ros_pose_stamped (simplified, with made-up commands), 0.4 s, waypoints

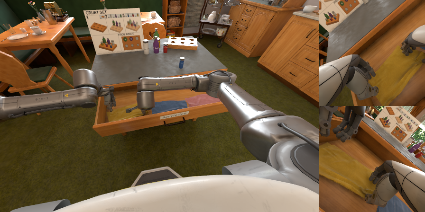R 547 26 698, 2 0 -100, 99 14 2, 40, tips 14 24 134, 24 81 136, 6 79 135, -11 78 131. L 551 199 758, -28 1 -96, -96 2 28, 30, tips 15 -28 134, 25 -74 135, 6 -74 136, -11 -74 132. Base. Camera 129 -12 1253, 61 -10 -79, -17 -99 0
right_pose: {position: {x: 0.5470, y: 0.0258, z: 0.6976}, orientation: {x: 0.655, y: 0.755, z: 0.004, w: 0.008}}
right_gripper: {position: 0.0398}
right_thumb: {thumb_x: 0.0142, thumb_y: 0.0238, thumb_z: 0.1340}
right_index: {index_x: 0.0244, index_y: 0.0810, index_z: 0.1356}
right_middle: {middle_x: 0.0064, middle_y: 0.0787, middle_z: 0.1352}
right_ring: {ring_x: -0.0113, ring_y: 0.0778, ring_z: 0.1310}
left_pose: {position: {x: 0.5512, y: 0.1987, z: 0.7581}, orientation: {x: 0.691, y: -0.709, z: -0.101, w: 0.098}}
left_gripper: {position: 0.0297}
left_thumb: {thumb_x: 0.0148, thumb_y: -0.0277, thumb_z: 0.1340}
left_index: {index_x: 0.0251, index_y: -0.0735, index_z: 0.1353}
left_middle: {middle_x: 0.0064, middle_y: -0.0737, middle_z: 0.1356}
left_ring: {ring_x: -0.0114, ring_y: -0.0739, ring_z: 0.1317}
base: {forward: 0.0000, left: 0.0000, turn_left: 0.000}

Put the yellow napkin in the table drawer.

right_pose: {position: {x: 0.5515, y: 0.0482, z: 0.6981}, orientation: {x: 0.629, y: 0.778, z: -0.001, w: 0.000}}
right_gripper: {position: 0.0437}
right_thumb: {thumb_x: 0.0137, thumb_y: 0.0208, thumb_z: 0.1340}
right_index: {index_x: 0.0244, index_y: 0.0808, index_z: 0.1355}
right_middle: {middle_x: 0.0064, middle_y: 0.0806, middle_z: 0.1351}
right_ring: {ring_x: -0.0113, ring_y: 0.0810, ring_z: 0.1309}
left_pose: {position: {x: 0.5513, y: 0.1987, z: 0.7578}, orientation: {x: 0.691, y: -0.709, z: -0.101, w: 0.098}}
left_gripper: {position: 0.0302}
left_thumb: {thumb_x: 0.0149, thumb_y: -0.0274, thumb_z: 0.1339}
left_index: {index_x: 0.0251, index_y: -0.0735, index_z: 0.1354}
left_middle: {middle_x: 0.0064, middle_y: -0.0739, middle_z: 0.1356}
left_ring: {ring_x: -0.0114, ring_y: -0.0740, ring_z: 0.1317}
base: {forward: -0.0001, left: 0.0000, turn_left: 0.000}
